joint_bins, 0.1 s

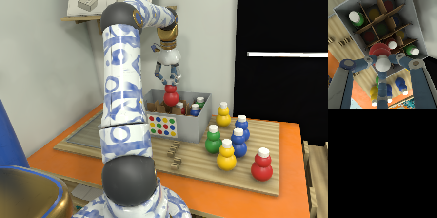R joints -29 33 -27 72 21 68 58, 619 139 259, 17 11 -98, 54 -84 0, 27, tips 0 -21 147, 20 11 146, -17 10 146. Torso joints 577. Base. Camera -252 -242 617, 80 39 -45, 39 -92 -9

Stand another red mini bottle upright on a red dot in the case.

124 127 131 128 127 127 127 21 128 128 128 128 128 128 128 128 128 128 128 128 128
